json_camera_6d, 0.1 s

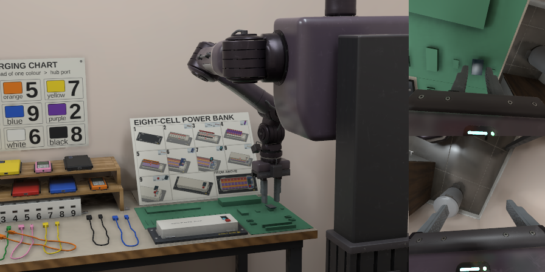R 505 24 2047, 1 98 18, -66 -13 74, 110. L 205 194 1903, 1 98 18, 93 -8 37, 32. Base. Camera 576, -1 -98 -18
{"right": {"position": [0.505, 0.024, 2.047], "rotation": [-0.753, 0.127, -0.646, -0.658, -0.131, 0.741], "gripper": 0.110}, "left": {"position": [0.205, 0.194, 1.903], "rotation": [-0.378, -0.166, 0.911, 0.926, -0.081, 0.370], "gripper": 0.032}, "base": [0.000, 0.000, 0.000]}

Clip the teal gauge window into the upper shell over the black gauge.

{"right": {"position": [0.505, 0.024, 2.047], "rotation": [-0.753, 0.128, -0.646, -0.658, -0.131, 0.742], "gripper": 0.110}, "left": {"position": [0.206, 0.200, 1.905], "rotation": [-0.378, -0.166, 0.911, 0.926, -0.080, 0.370], "gripper": 0.032}, "base": [0.000, 0.000, 0.000]}
